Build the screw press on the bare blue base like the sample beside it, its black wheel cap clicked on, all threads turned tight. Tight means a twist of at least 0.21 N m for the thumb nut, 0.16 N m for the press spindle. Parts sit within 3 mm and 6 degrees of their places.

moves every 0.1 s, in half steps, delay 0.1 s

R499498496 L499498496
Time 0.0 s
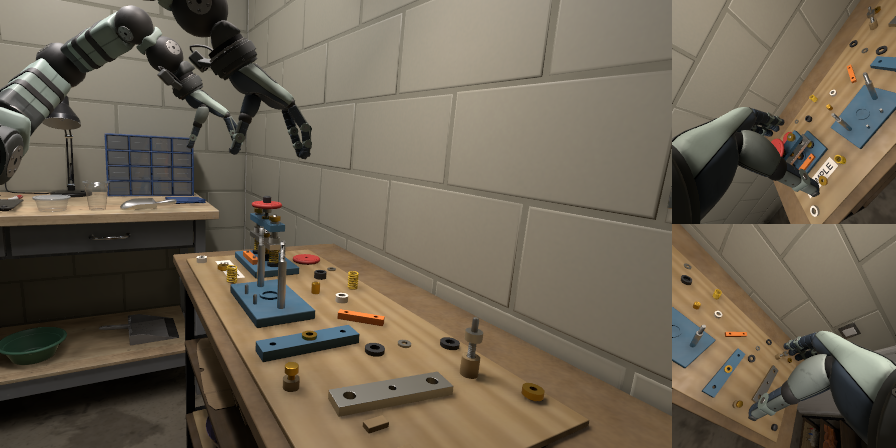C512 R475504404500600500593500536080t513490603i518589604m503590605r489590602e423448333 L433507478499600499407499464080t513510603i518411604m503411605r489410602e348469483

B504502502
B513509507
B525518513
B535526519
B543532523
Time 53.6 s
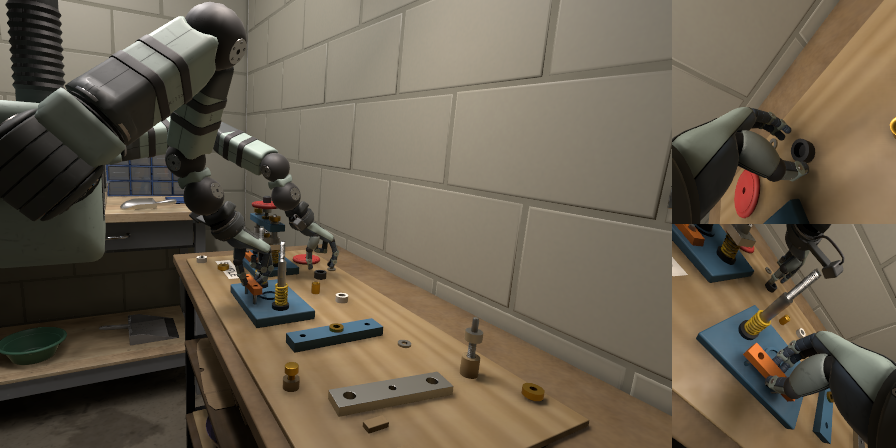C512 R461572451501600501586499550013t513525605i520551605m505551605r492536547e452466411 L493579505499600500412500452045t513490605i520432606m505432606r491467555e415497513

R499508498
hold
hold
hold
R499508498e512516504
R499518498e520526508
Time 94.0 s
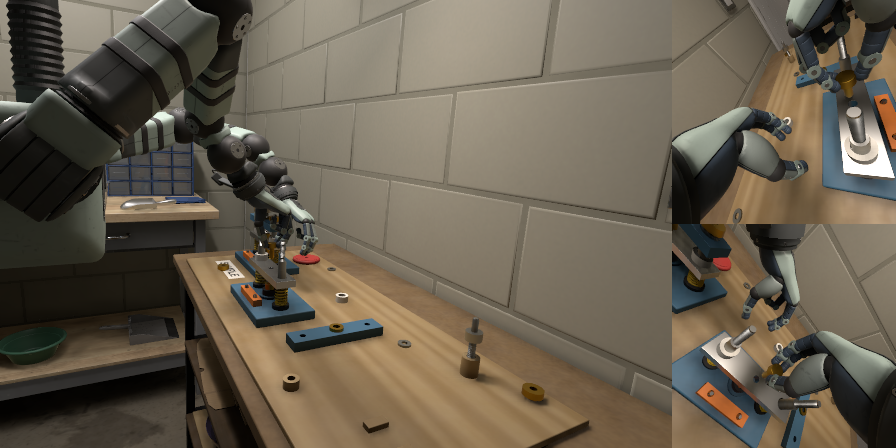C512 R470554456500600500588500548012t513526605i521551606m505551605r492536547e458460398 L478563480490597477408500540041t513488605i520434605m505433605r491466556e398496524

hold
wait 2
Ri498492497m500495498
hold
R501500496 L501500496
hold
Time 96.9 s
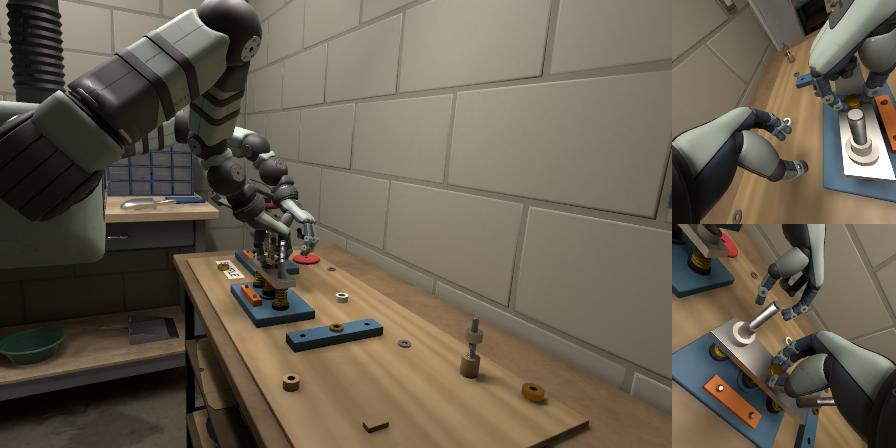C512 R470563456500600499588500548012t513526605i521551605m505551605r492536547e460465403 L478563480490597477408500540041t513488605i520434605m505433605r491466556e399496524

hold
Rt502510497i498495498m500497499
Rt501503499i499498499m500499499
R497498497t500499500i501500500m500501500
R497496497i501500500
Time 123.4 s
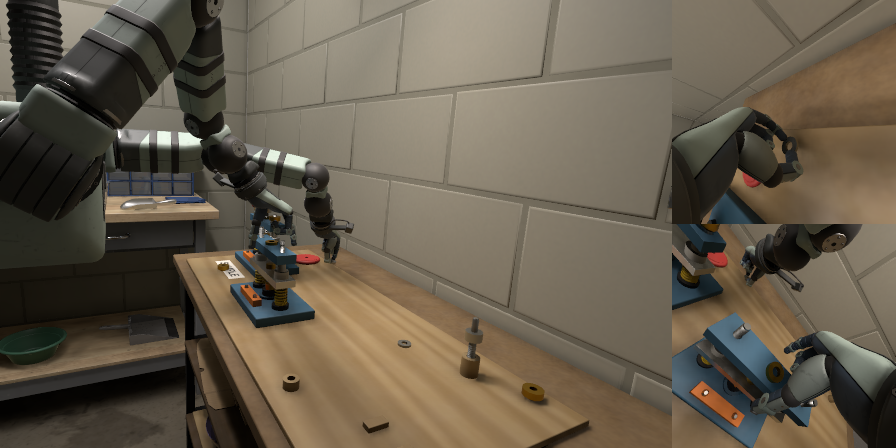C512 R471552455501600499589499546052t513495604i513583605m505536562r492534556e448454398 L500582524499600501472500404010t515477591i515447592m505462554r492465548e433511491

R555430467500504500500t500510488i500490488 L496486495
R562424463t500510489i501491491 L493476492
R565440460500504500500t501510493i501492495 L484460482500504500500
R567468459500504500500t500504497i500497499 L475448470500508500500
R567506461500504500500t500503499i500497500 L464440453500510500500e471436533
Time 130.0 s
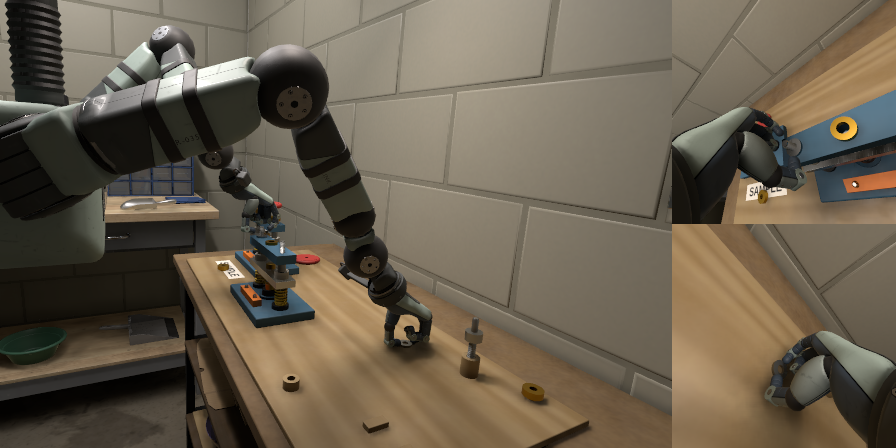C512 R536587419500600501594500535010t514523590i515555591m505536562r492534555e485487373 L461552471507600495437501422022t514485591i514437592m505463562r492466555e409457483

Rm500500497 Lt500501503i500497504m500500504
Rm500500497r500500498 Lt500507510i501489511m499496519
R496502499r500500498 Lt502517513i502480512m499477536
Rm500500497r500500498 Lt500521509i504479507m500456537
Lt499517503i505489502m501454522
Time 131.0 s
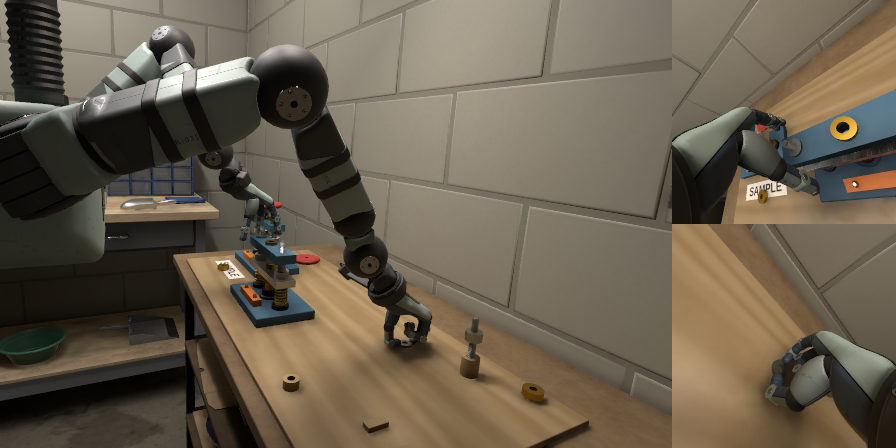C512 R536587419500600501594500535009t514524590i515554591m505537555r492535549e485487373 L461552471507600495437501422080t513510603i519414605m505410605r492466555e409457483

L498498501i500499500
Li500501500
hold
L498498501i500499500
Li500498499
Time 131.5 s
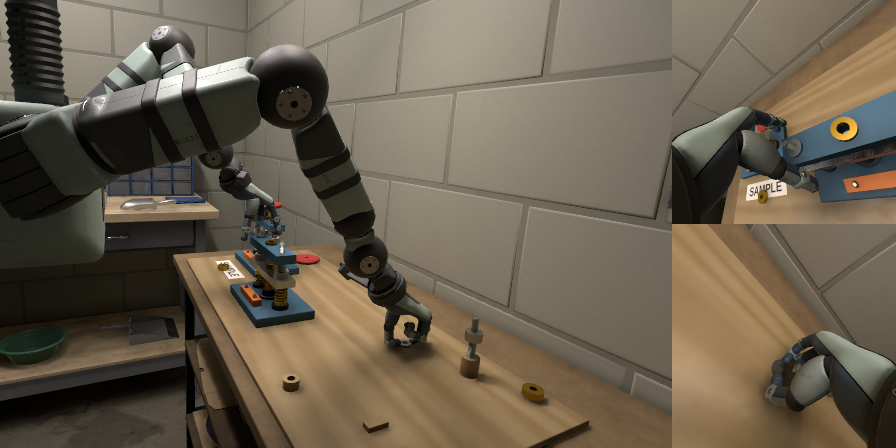C512 R536587419500600501594500535009t514524590i515554591m505537555r492535549e485487373 L461552471507600495437501422079t513507604i520416606m505414605r492466555e409457483

hold
R496500499
R496494499
R496486499
R497476499
R497472499 L496498499
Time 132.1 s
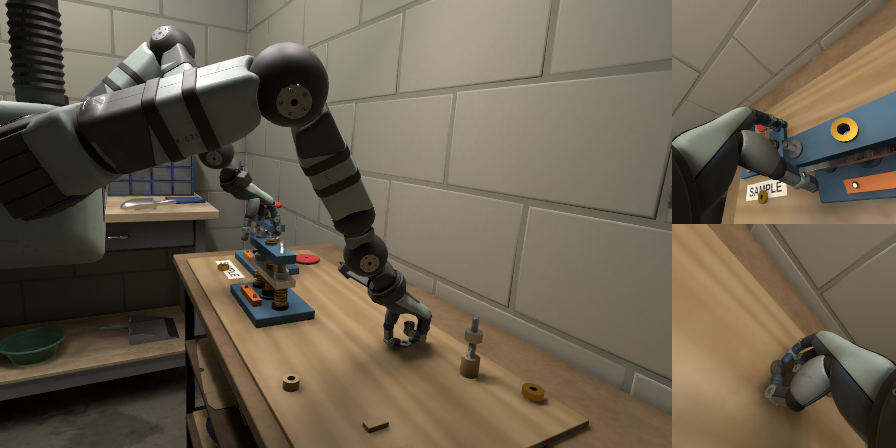C512 R536586419500600500593500536009t514524590i515554591m505537555r492535549e485486372 L461552471507600495437501422078t513507604i519418606m505414605r492466555e408457483

R496472501
R496480501
hold
hold
hold
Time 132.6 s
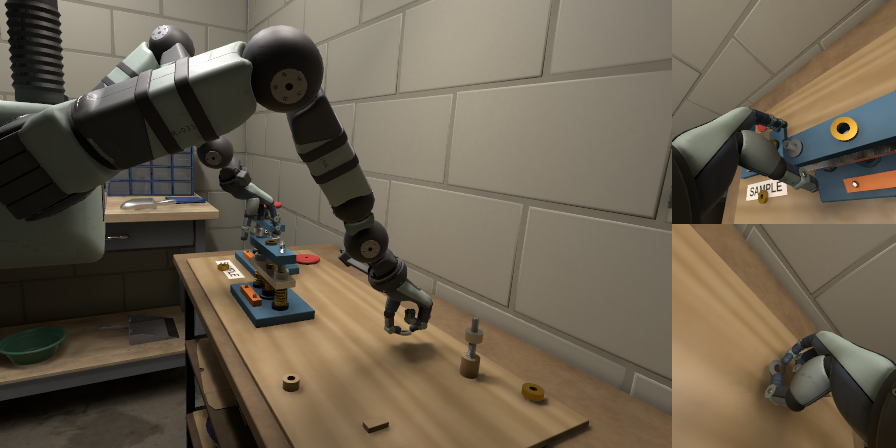C512 R536581419500600501593500536009t515524590i515554591m505537555r492535549e483482371 L461552471507600495437501422078t513507604i519418606m505414605r492466555e408457483

hold
R489492504 L493496504500502500500
R475484508 L489494510500504500500t499498500m500502500
R459470516 L480500521500512500500t499494500i500500499m500506500
R442458521 L469510533503520501500t500491500i500503499m500509500
R425448529e475458506 L457526550503528501500t500490500i500506499m500510500
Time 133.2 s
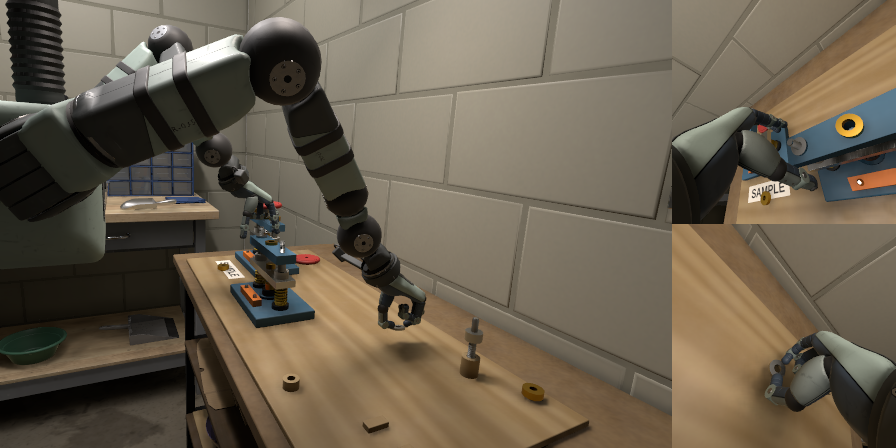C512 R530577421500600501593500535009t515524590i515554591m505537555r492535549e480477372 L459552474506600495432501426071t513503605i519419607m505418605r492466555e404457489

R416444532 L450538559503532503500t500489500m500511500
R414442533 L447546562503536503500t500495500i501506499m500507500e446550612
R413440531 L445550564503538503500t500495500i501507499m500505500
R411440531 L443552565503538503500t500496500i500503500m500504500
R411440531t501504498i500496499m500501499r500501499 L443552565503538503500i500504500
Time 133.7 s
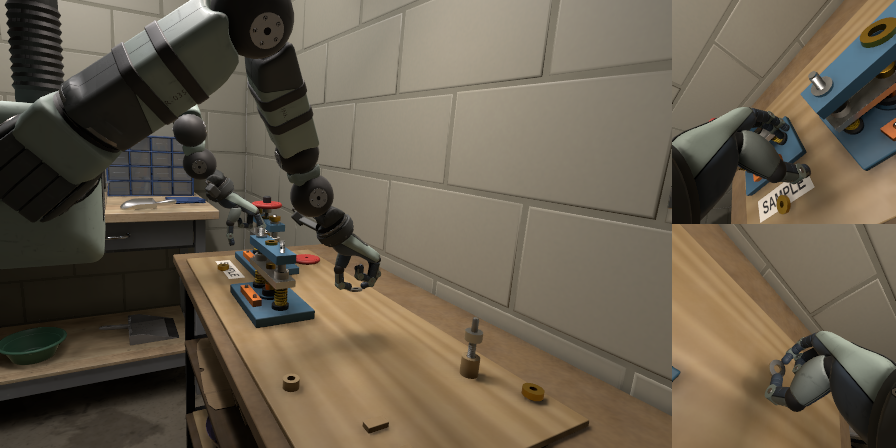C512 R511564428500600501593500536009t515524590i515554591m505537555r492535549e473466374 L447562488502600496415500448051t513492605i520428605m505430605r492466555e393466511

R413440531 L445550562504538501500
R413442531 L447550562504536501500t500494500i500505500m500503500r500500498
R416446527 L451544556504534501500t500499500i500502500m500501500r500500501
R422452526 L459536547504530501500r500500501
R437468521 L471526533504522501500t500502500m500499500r500500501
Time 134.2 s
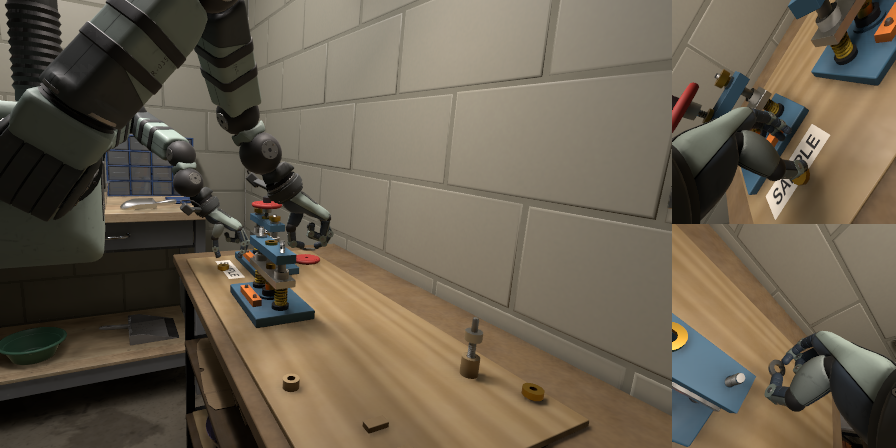C512 R486548438501600500593499536009t515524590i515554592m505538554r492536548e454451382 L433576506500600498402500481040t513487605i520434605m505434605r492466555e351499532

R452486514 L483518518503514501500
R473502507 L494508506503508501500
R486508502 L498500501
R496508499
hold
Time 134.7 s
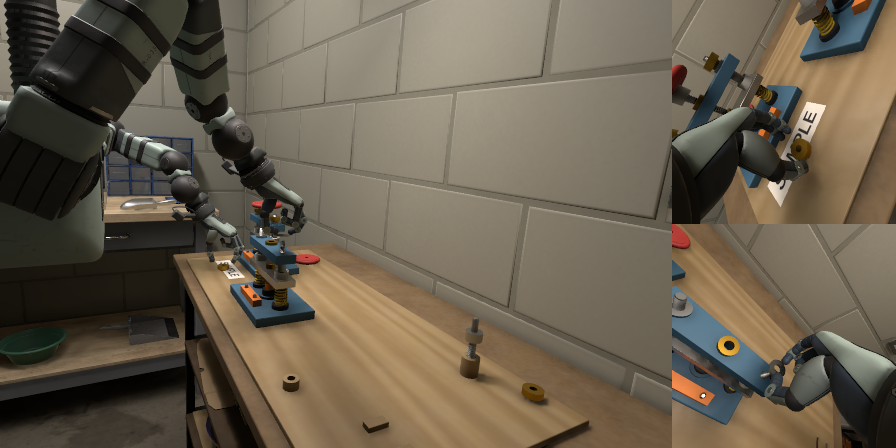C512 R477546441500600500594500535009t515524590i515554592m505538554r492536548e450450385 L429580510500600500400500490042t513488605i520433605m505433605r492466556e345504531

hold
hold
hold
hold
R500500494 L501498496
R500500494 L500498494
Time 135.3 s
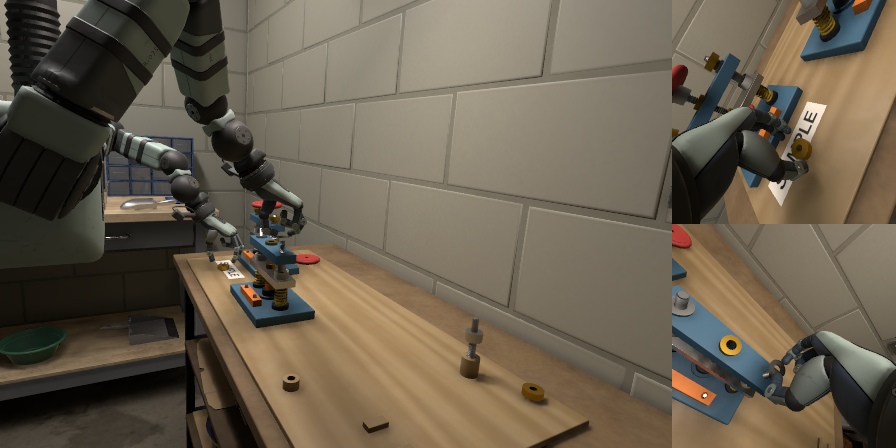C512 R477546441500600500593500536009t515524590i515554592m505538554r492536548e450450385 L429580509500600500401500490042t513488605i520433605m505433605r492466556e345504531

hold
hold
hold
R501500496506500500500
R500500494513500500500
R501502491518500503500
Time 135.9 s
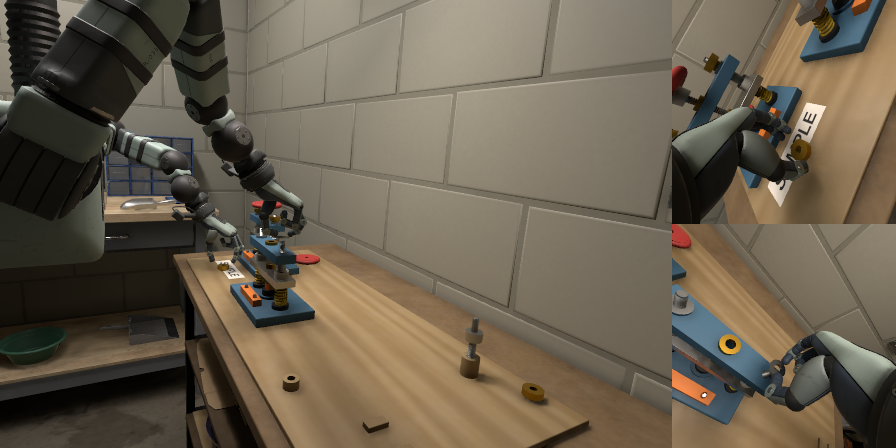C512 R477547441500600501593499536009t515524590i515554592m505538554r492536548e451450385 L429580509500600500401500490042t513488605i520433605m505433605r492466556e346504531

R501504491520500504500t500503500i501495498
R502508493516500503500
R501510496509500501500
R499510498
R499506498t500506498
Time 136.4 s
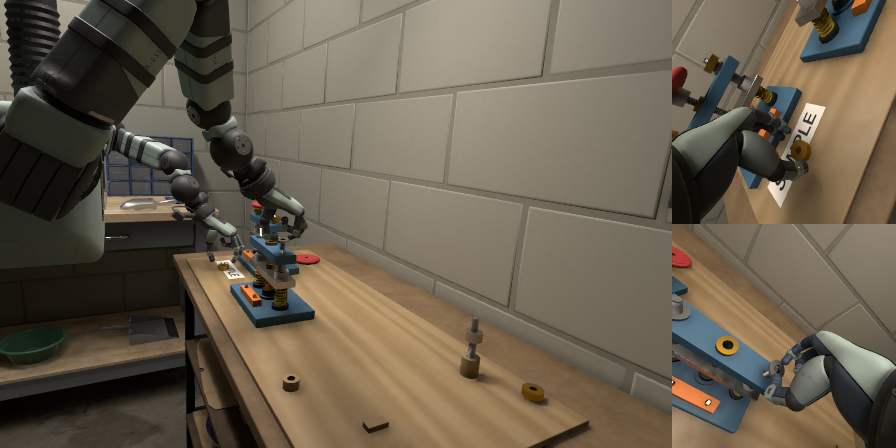C512 R478548440498599515593496535010t515523591i515553591m505538554r492536548e456452380 L430580509500600500401500490042t513488605i520433605m505433605r492466556e346504531

hold
R499500496
hold
hold
hold
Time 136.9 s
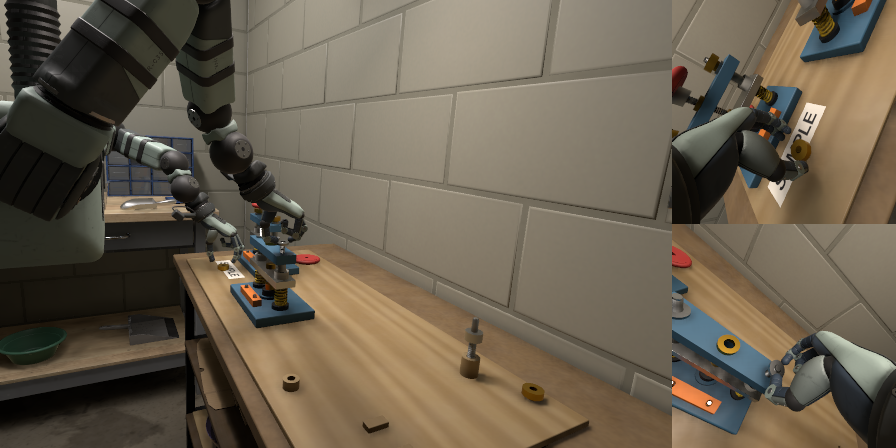C512 R478549440498599515593496535009t514523591i515553592m505538554r492536548e456452380 L429580509500600500401500490042t513488605i520433605m505433605r492466556e346504531

R499510498
R499520498
R499522498
R499516498
hold
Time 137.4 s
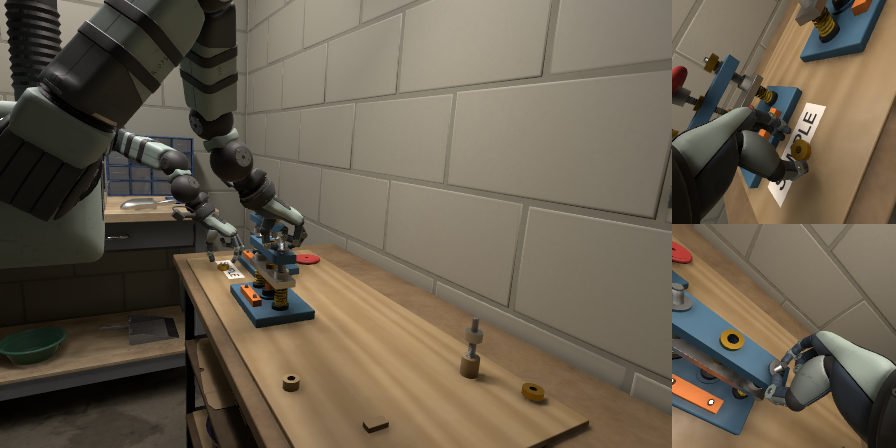C512 R478553440498599515593496535009t514523591i515553592m505538554r492536548e457453383 L430580509500600500401500490042t513488605i520433605m505433605r492466556e346504531

hold
R499500496
hold
Rt500504499i500496499 L499500498
Rt500501500i500499500 L499512498
R499498498t500499500i500501500 L499524498t500498500i500502500m500501500
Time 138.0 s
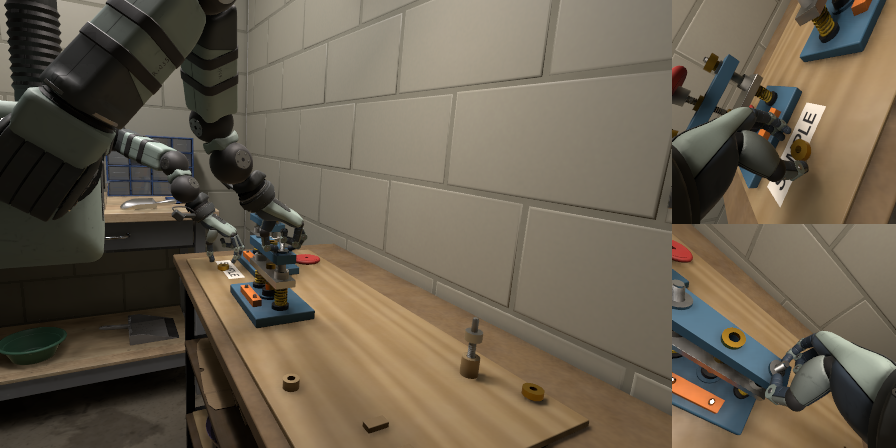C512 R478553440498599515593496535009t514524591i515554592m505538554r492536548e457454383 L430580509500600500401500490042t513488605i520433605m505433605r492466556e346504531

L499524498t500495500i500505500m500505500
R499496498t500498500i500501500 L499516498t500495500i500505500
Rt500496500i500504500m500499503r500499502 Lt500495500i500505500m500505500
R499494496t499493500i499507500m500500505r500499504e505502496 L499500496t500495500i500505500m500505500
R499494496t499493501i499508500m500499506r500498505e505502496 Lt500496500i500505500m500505500
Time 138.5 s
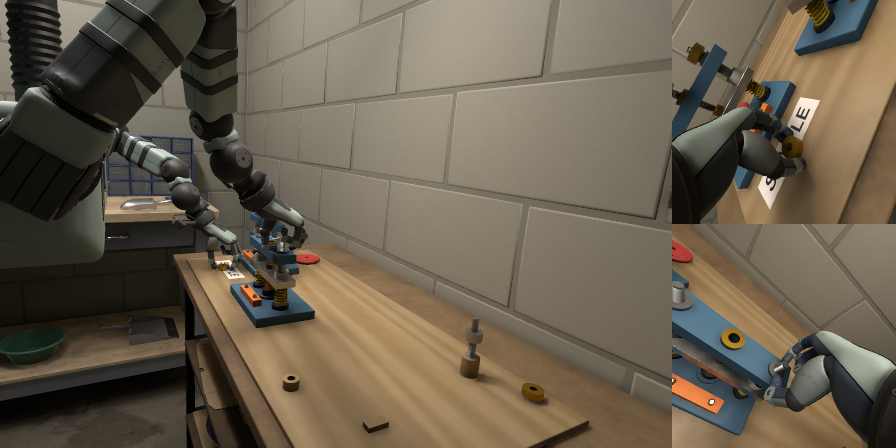C512 R478553441498599515593496535013t514521591i515557592m505537556r492535549e457454383 L430585509500600500401500490031t513483605i520439605m505439605r492466556e347504532

R499494496t499496500m500500505r500499504e501502497 Lt500495500i500505500m500505500
R499494498r500499503e499500498 Lt500495500i500506500m500505500
R499494498t500500499m500500502r500500502e499500498 Lt500500499i500501500m500505500
R499494498r500500502 Lt500494498i499503499m500501499
Lt501488497i499504498m500503498r500500498
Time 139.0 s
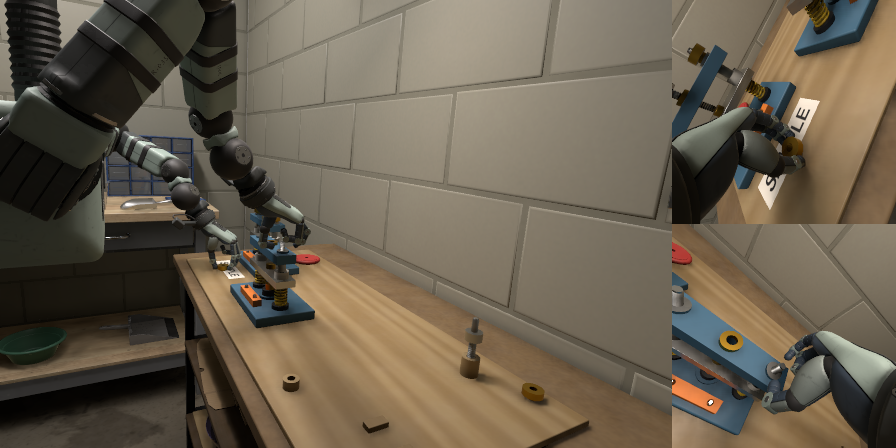C512 R478552440498599515594496535022t513516591i514563592m505537562r492534555e457453382 L430585509500600500401500490024t513481605i520444606m505445606r492466556e347504532

Lt501483496i499507498m500505498
Lm500506498r500500497
hold
Lr500500498
Lm500507497r500500498
Rt500498503i500503504m500500504
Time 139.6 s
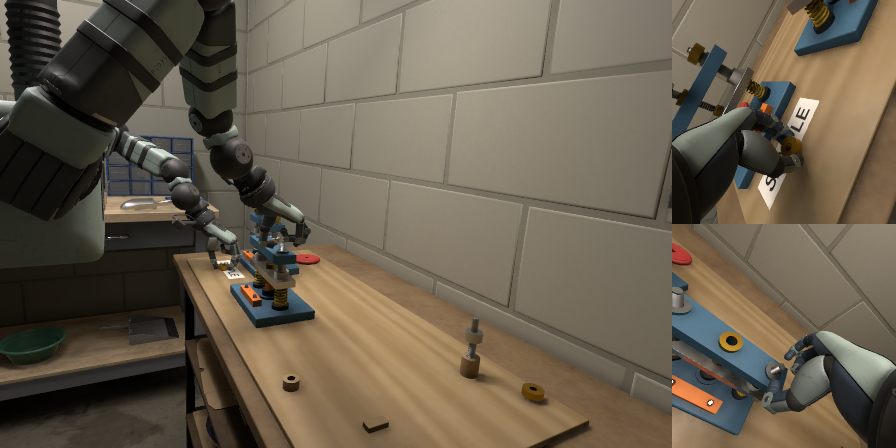C512 R478551440498599515593496535021t513516591i514563592m505536562r492534556e457453382 L430585509500600500401500490022t513478604i520444605m505443605r492466552e347504532

Rt501492510i501511511m499503519 Lr500500498
Rt501482513i502520512m499523536
Rt499477509i504521507m500544537 Lr500499498
Rt500483503i505510502m501547522
Rt499492500i505505500m501530506
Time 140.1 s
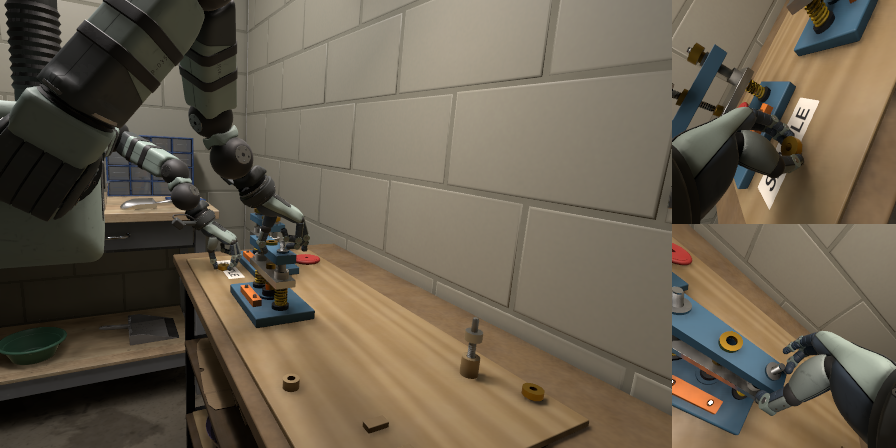C512 R478551440498599515593496535059t514499604i515584605m504557599r492534556e457453382 L430585509500600500401500490022t513479604i520444605m505444605r492466549e347504532

Rt499497499m501516500 Lr500499498
hold
Ri500501500 L499496498
L499488498
L499478498
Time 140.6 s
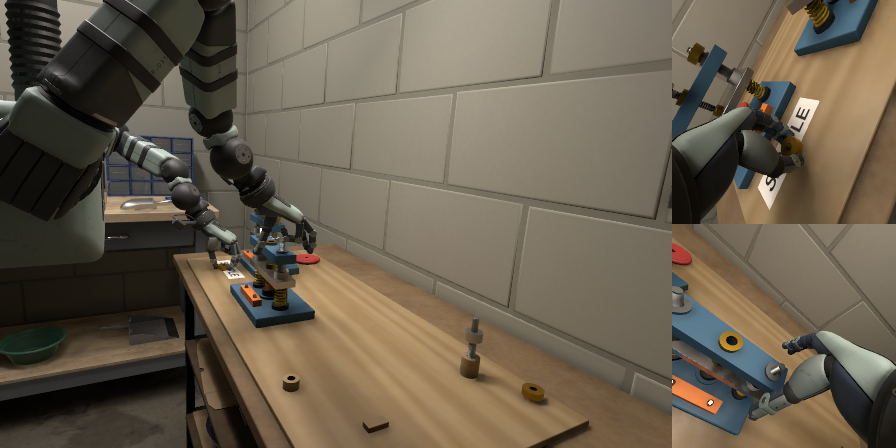C512 R478551440498599515593496535080t513490603i520588605m506590606r492534556e457453382 L430584509500600500401499490022t513479604i520444605m505444605r492465547e347504532

L499472496
Rt501499500 L499472496
L499482498
Rt500499500
Rt499500500
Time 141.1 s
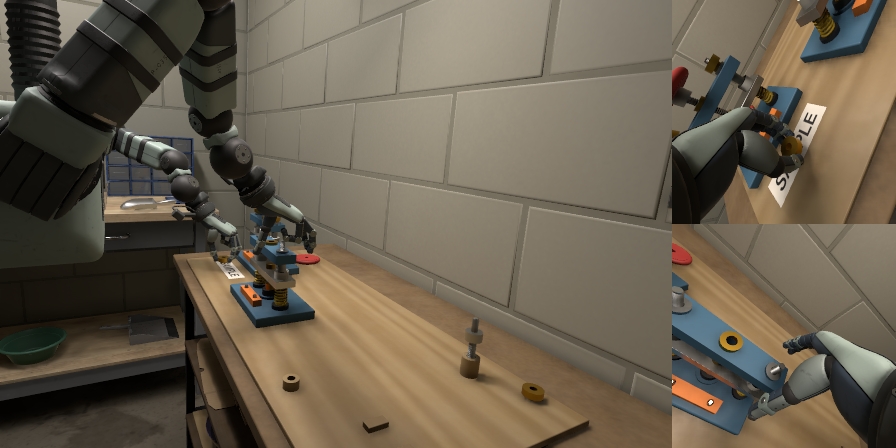C512 R478551440498599515593496535080t513489603i520589604m506590606r492534556e457453382 L430579509500600500401500490022t513479604i520444605m505444605r492465547e346503531

hold
L499496496
R507502489 L505490490500498500500
R516504478498500501500t500502501i500496501m500498500 L513480481500496500500
R533510460t500505501i500493501m500495500 L525466467500492500500e556450503
R549516444497500499500t500508501i500490501m500491500 L537452452500488500500
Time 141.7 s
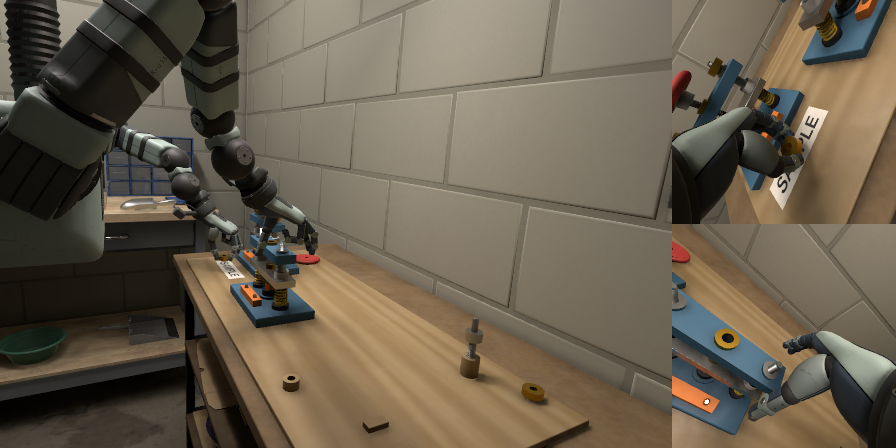C512 R479552439498599514593496535080t513490603i520588605m506590606r492534556e459454380 L431578508500600500401500488022t513479604i520444605m505444605r492465547e349500531

R562520431497500499500t500510501i500490500m500490500 L547442438500484500500
R569522422497500499500t500510500i500490500m500489500 L551434431500482500500
R572522419497500499500t500511500i500490500m500489500e540544403 L552428428500480500500
R572524419496500499500t500511500i500496500m500489500e531548401 L552426428500480500500t502486497r500499500
R572524419496500499500t500505500i500496500m500495500e522548406 L553428430500480500500
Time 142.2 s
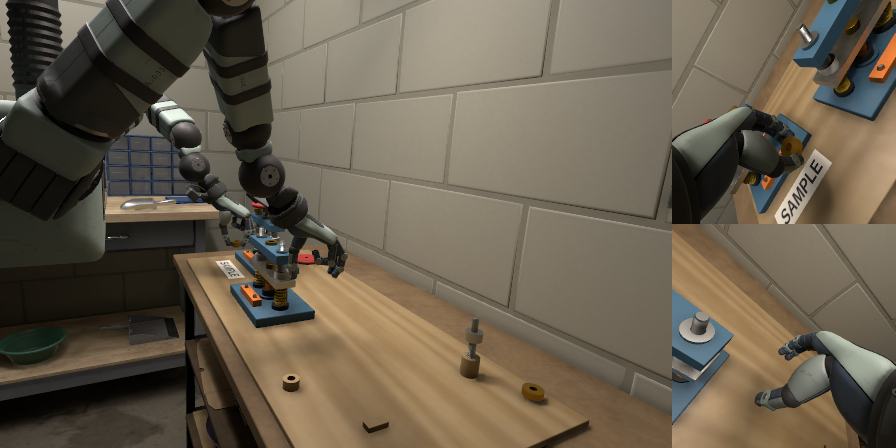C512 R497558420499599512593497536053t513506605i520570606m506573606r492534556e470464355 L444561492499600500404499473022t513479604i520444605m505444605r492464547e381469518

R572522419496500499500t500504500i500497500m500496500e513548412 L552430433500480500500
R571522422496500499500t500503500r500500499e507548420 L550434435500480500500
R571522422495500497500t499500500i500499500r499500500 L549442438500480500500
R572522424t500501500i500499500m500499500r499500500 L539460447499484498500
R572522424497500499500r500500501 L529478461499488498500
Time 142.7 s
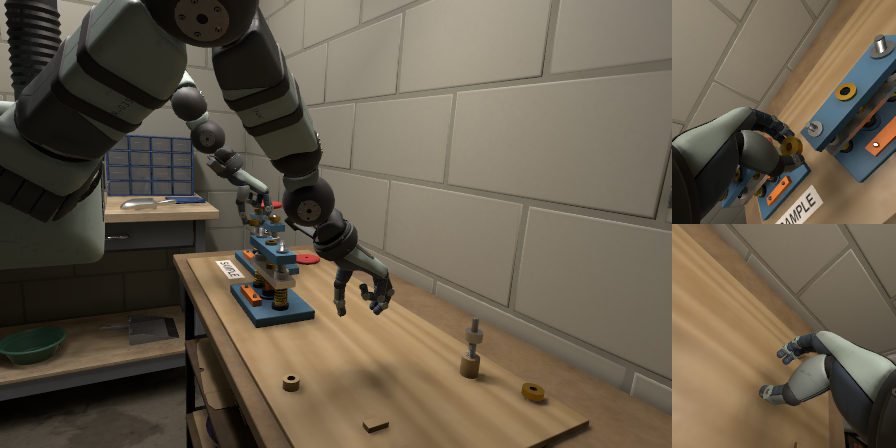C512 R515564401499600509593498536043t513511605i520567606m505567606r492534555e471473337 L457545476499600501410499457022t513479605i520444605m505444605r492464547e393455498

R571522428496500499500r501500500 L516496478
R574520438495500497500 L508506491
R582520454495500497500
R589520471496500499500 L499502503500498500500
R596520490496500499500
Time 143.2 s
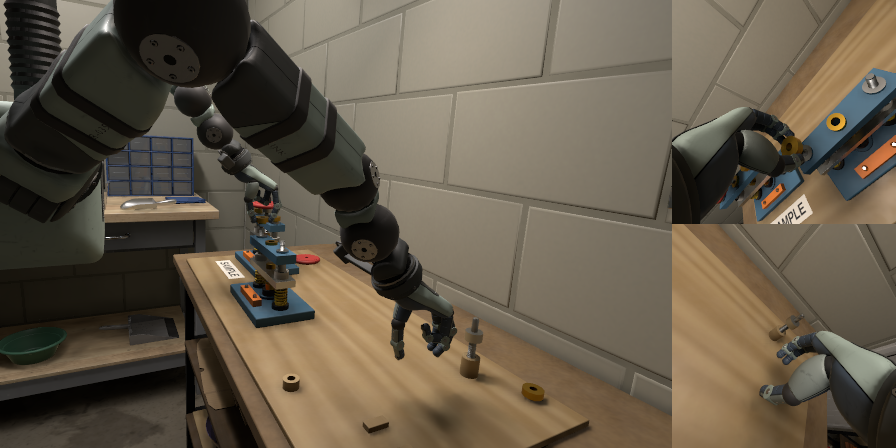C512 R535570383499600506593498536042t513512605i520567606m505567606r492534555e472482330 L461543470499600501412500453022t513479605i520444605m505444605r492464547e398454490

R601518505
R605518512497500497500
R604516514
R593514514497502499500
R578510512497502499500
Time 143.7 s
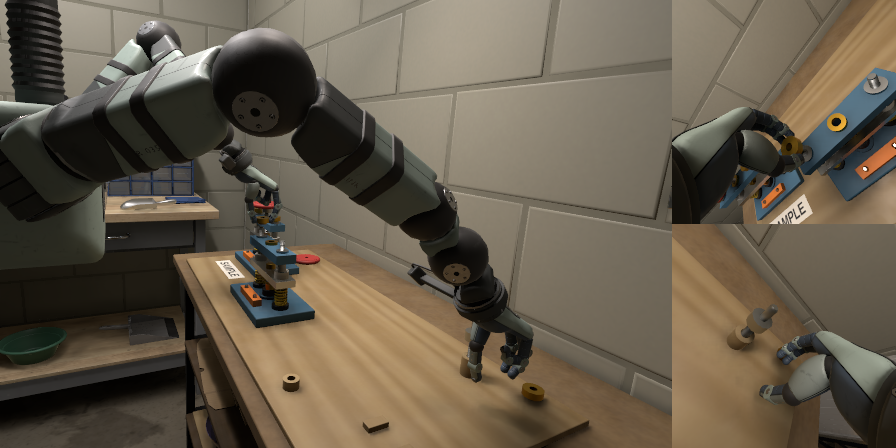C512 R563576382499600503593500536042t513512605i520567606m505567606r492534555e484491347 L462544470499600501412500452022t513479605i520444605m505444605r492464547e398454490

R556506509
R533502504499500496500
R515498501
hold
hold
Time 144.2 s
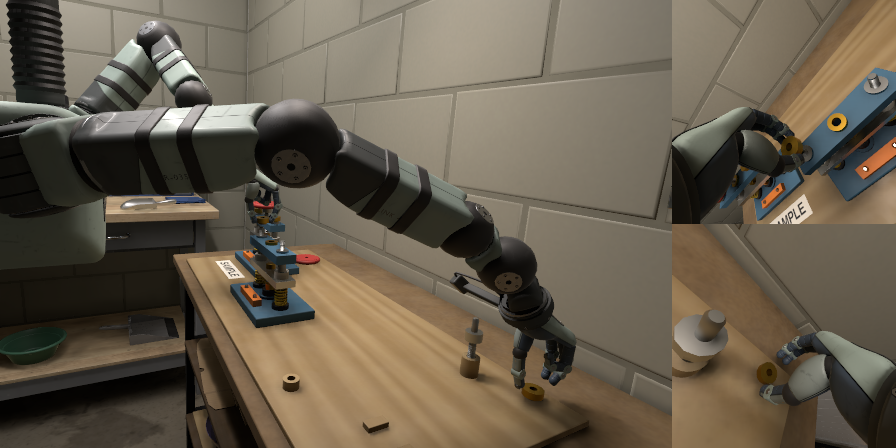C512 R576578384500600501594500535042t513512605i520567606m505567606r492534555e489502359 L462544470499600501412500452022t513479605i520444605m505444605r492464547e398453489

hold
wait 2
L494498502
R494496502 L495498504
hold
L496500501
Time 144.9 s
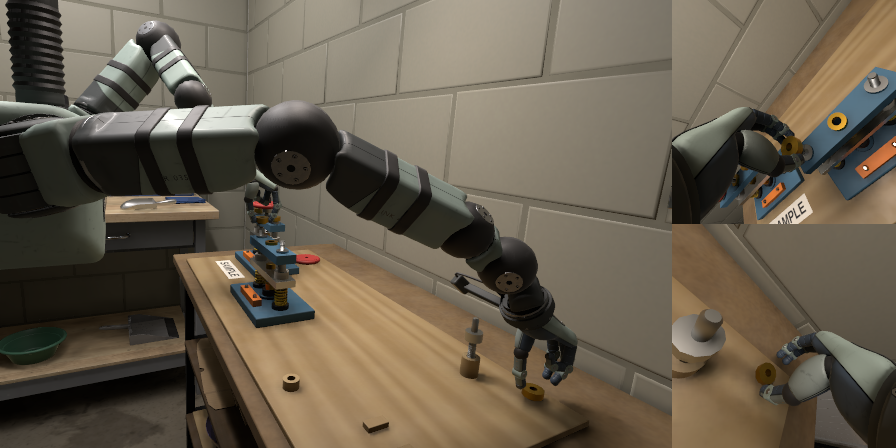C512 R576578384500600501594499535042t513512605i520567606m505567606r492534555e489502359 L461544470499600501412500452022t513479605i520444605m505444605r492464547e398453490

hold
hold
L496502501497500499500
L496506501
L497510503497500499500
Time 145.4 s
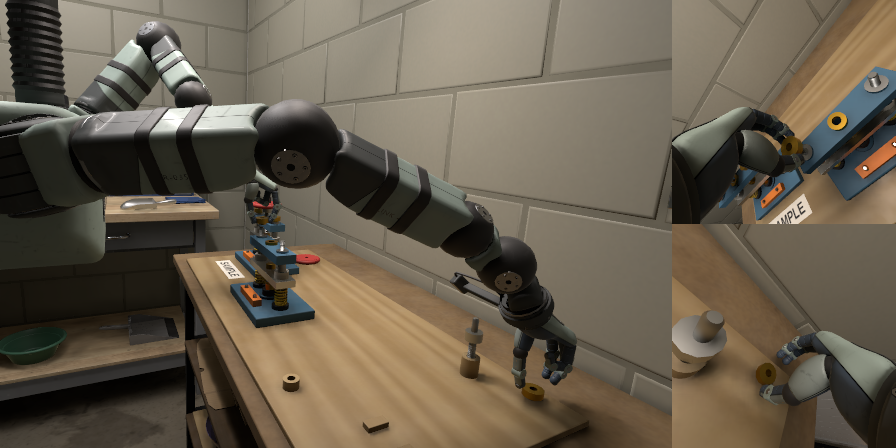C512 R576578384500600501594499535042t513512605i520567606m505567606r492534555e489502359 L461544470500600500412500452022t513479605i520444605m505444605r492464547e398454490

L496512501497500499500
L496510501
L496506501t500486496m500506498
hold
L497500499
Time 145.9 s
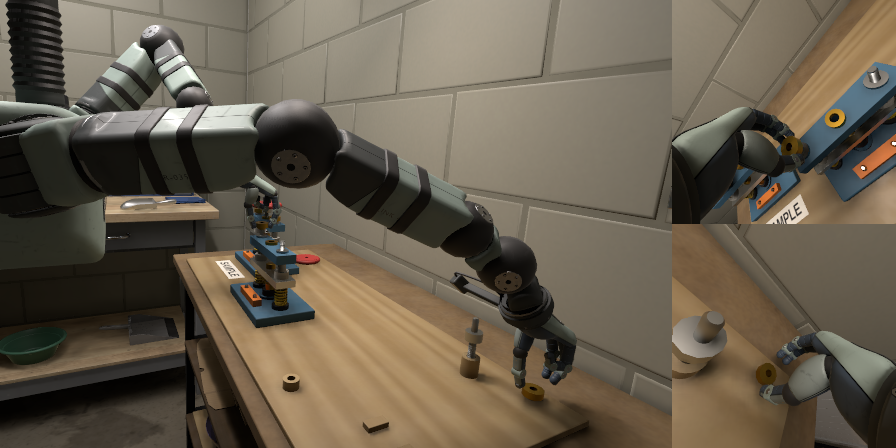C512 R576578384500600501594499535042t513512605i520567606m505567606r492534555e489502359 L461547471500600499412500452021t513478605i520444605m505444605r492464547e399455491

hold
hold
L496504501
L496510501
L496512501
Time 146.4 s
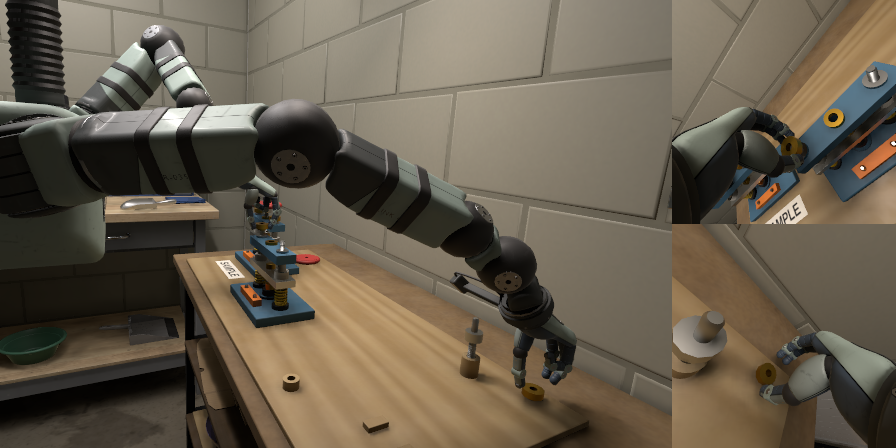C512 R576578384500600501594499535042t513512605i520567606m505567606r492534555e489502359 L461548470500600499412499452022t513478605i520444605m505444605r492464547e400455491

L498508501
L496504501
hold
hold
R496510501
R496522501t500502500i500498500m500498500
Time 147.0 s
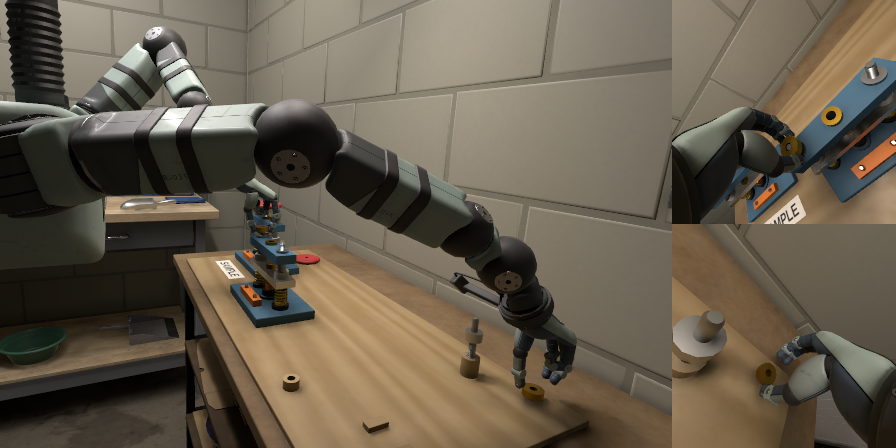C512 R576578384500600501594499535042t513512605i520567606m505567606r492534555e489502359 L461549470500600499412500452022t512478604i520444605m505444605r492464547e401456491

R496524501t500505500i500495500m500494500
R497516503i500495500
R496506501500500500500t500504500i500494500m500494500
Rt500504500i500494500m500494500
Rt500504500i500494500m500494500
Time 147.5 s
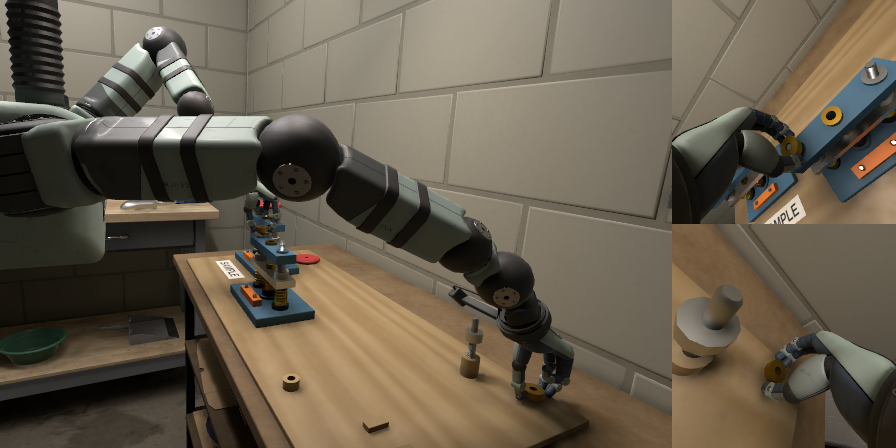C512 R576583384500600501594499535031t513517605i520560606m505560606r492534555e489506360 L461549470500600499412500452022t513478604i520444605m505444605r492464547e401456491

Rt500505500i500494500m500494500
Rt500502500i500494500m500494500
Rt500504499i500498499m500498499 Lt502486496
R496496501t501511497i499496498m500497497r500500498
R496486501t501517496i499495498m499495497
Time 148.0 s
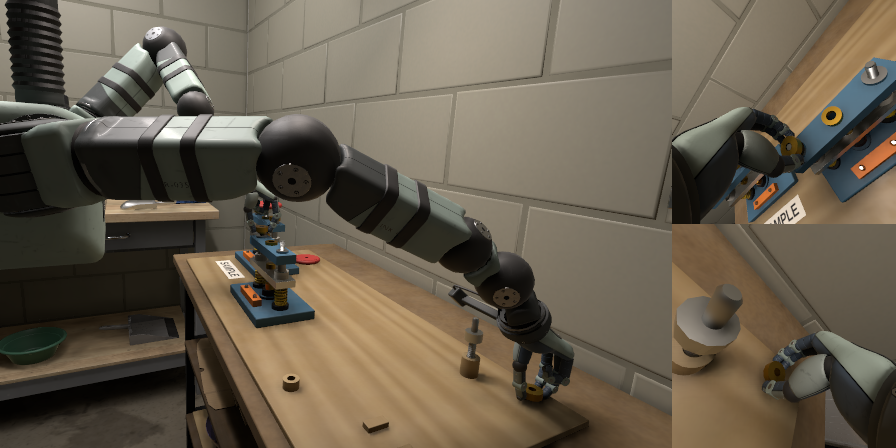C512 R576583384500600501594500535024t513518605i520555606m506555606r492534555e489506360 L461549470500600499412500452022t513478604i520444605m505444605r492464547e401456491

R496476501i499494498m499494497r500500497
R496470501i499492498m500492497
R496472501r500500498
R496480501r500500498
hold
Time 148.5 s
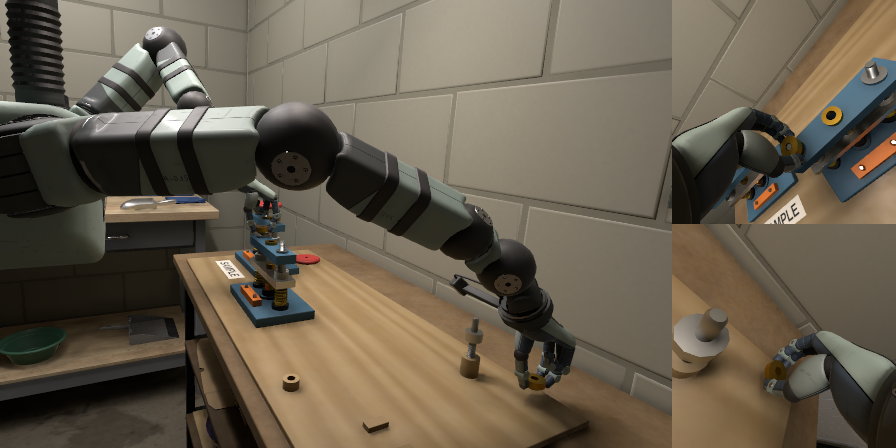C512 R576578384500600501594500535022t513520604i520555605m506555605r492534552e489502360 L461549471500600499412500452022t513478604i520444605m505444605r492464547e401456491

Ri499493498r500500498
hold
Rm499493498r500500498
hold
hold
Rr499501499
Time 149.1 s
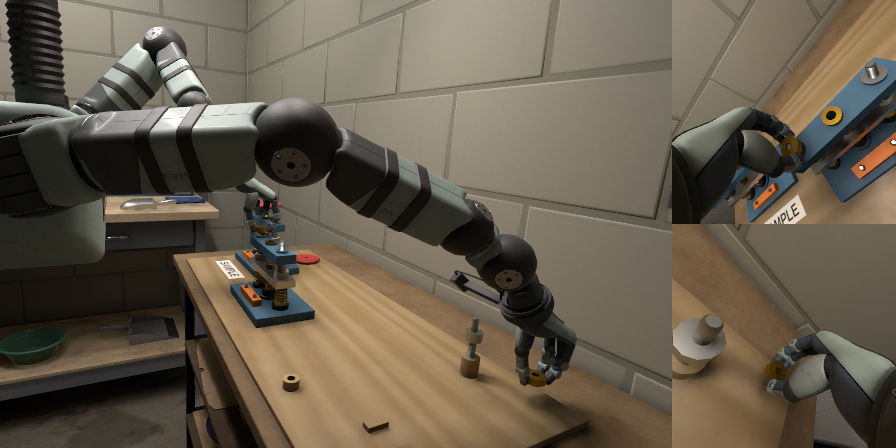C512 R576578384500600501594500535022t513520604i520555605m505555605r492534548e489502360 L461549471500600499412500452022t513478604i520444605m505444605r492464547e401456491

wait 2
R484494501500496500500
R468490500500492500500r500501499
R448482494500484500500
R427476490500478500500e477450438
R408470488500472500500e466446423
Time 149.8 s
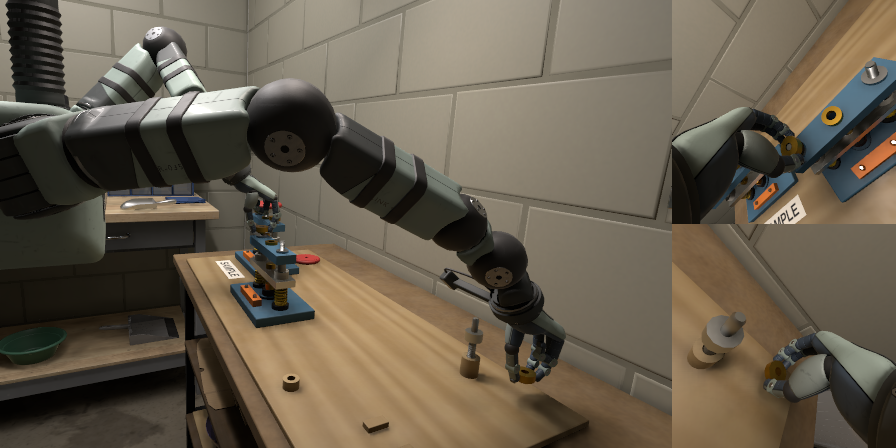C512 R571576384500600501591500541022t513520604i520555605m505555605r491536547e487496354 L461549471500600499412500452022t513478604i520444605m505444605r492464547e401456491

R395466488500468500500e457446421
R389466490500466500500e452454423
R391466494500464500500e452464430
R394468505499464503500e453472442
R401466520499464503500e461474458
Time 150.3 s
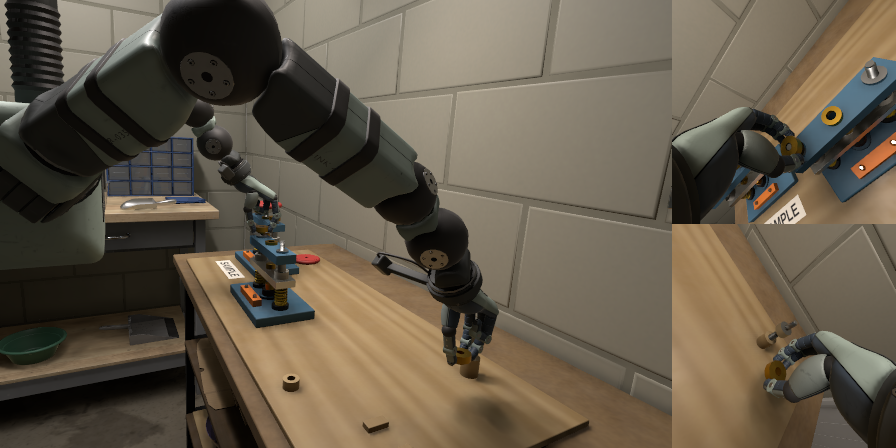C512 R545568382501600501576498565022t513520604i520555605m505555605r491536547e475483333 L461549470500600499412500452022t513478604i520444605m505444605r492464547e401456491

R411466538501464502500e470474480
R419462554500462500500e481472500
R424464565500462500500
R427462572500462500500
R428464574501462502500
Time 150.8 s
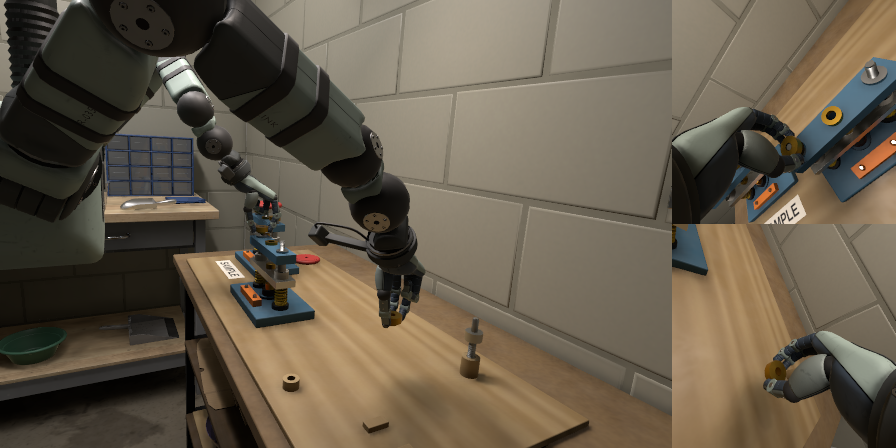C512 R522560393501600501549498587022t513520604i520555605m505555605r491536547e467476328 L461549471500600499412500452022t513478604i520444605m505443605r492464547e401456491

R428462576500462500500
R428464574500462500500
R428464574500460500500
R428464574500462500500
R428464574500462500500
